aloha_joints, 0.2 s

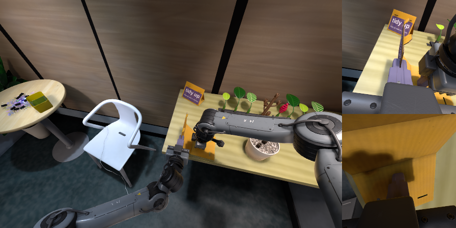R joints 93 30 -120 83 -57 -9 77, 596 -238 23, 26 -9 -96, 88 -39 27, 0. L joints 52 12 -95 89 39 -46 50, 583 -133 122, 89 -41 -21, -42 -91 2, 0. Torso joints 410. Base. Camera 237 -15 720, 65 -13 -75, -19 -98 0
[0.902, 0.201, -1.666, 1.547, 0.677, -0.797, 0.865, 0.01, 1.622, 0.528, -2.102, 1.446, -0.990, -0.157, 1.349, 0.00, 0.410, 0.000, 0.000, 0.000]

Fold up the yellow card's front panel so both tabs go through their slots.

[0.897, 0.233, -1.673, 1.538, 0.692, -0.772, 0.862, 0.00, 1.647, 0.654, -2.162, 1.567, -0.944, -0.260, 1.328, 0.00, 0.410, 0.000, 0.000, 0.000]
